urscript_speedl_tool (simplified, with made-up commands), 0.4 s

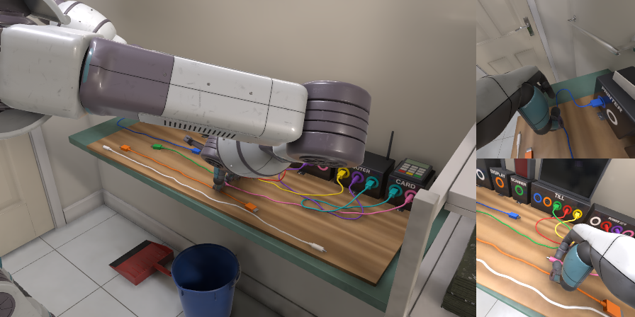R -43 721 1064, -22 96 16, 57 0 82, 0, tips 25 46 131, 28 70 134, 9 55 79. L -378 620 1416, 13 96 24, 84 2 -54, 13, tips 24 -35 133, 26 -82 135, 9 -54 93. Base. Camera 730, 0 51 86, 100 0 0

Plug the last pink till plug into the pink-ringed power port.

right: speedl(in_tool([0.028, 0.002, -0.093, -0.04, -0.02, 0.29]), a=5)
right: rq_move(255)
right: set_thumb([0.000, -0.012, 0.010])
right: set_index([-0.002, 0.008, 0.009])
right: set_middle([0.000, 0.002, -0.002])
left: speedl(in_tool([0.000, 0.000, 0.000, 0.00, 0.00, 0.00]), a=5)
left: rq_move(226)
left: set_thumb([0.000, 0.000, 0.000])
left: set_index([0.000, 0.000, 0.000])
left: set_middle([0.000, 0.000, 0.000])
set_base([0.000, 0.000, 0.000])
